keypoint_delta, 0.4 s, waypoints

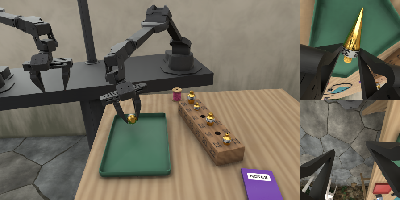R -348 322 745, -2 100 -3, 98 2 18, 66. L -79 406 663, 21 97 -14, 94 -16 30, 31. Camera 458, -2 45 89, 100 5 0

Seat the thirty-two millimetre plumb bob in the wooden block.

L534485505557464505594475486
